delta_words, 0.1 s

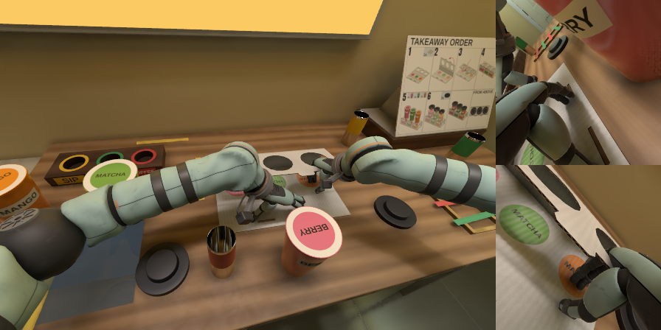R 214 416 372, 0 100 0, -20 0 98, 24, tips 13 21 104, 18 58 106, 4 58 105. L 100 427 273, 3 100 1, -98 3 -21, 81, tips 13 22 97, 18 -100 97, 4 -99 99. Base. Head -17 31. Camera 432, 5 69 72, 100 -7 0

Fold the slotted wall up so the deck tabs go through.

R down 7 near 1 tipaway 0 open 1t500500500i500500500m500500499 L left 1 down 10 away 1 tipnear 1 tipleft 1t500497501i500499500m500506503 B500500500
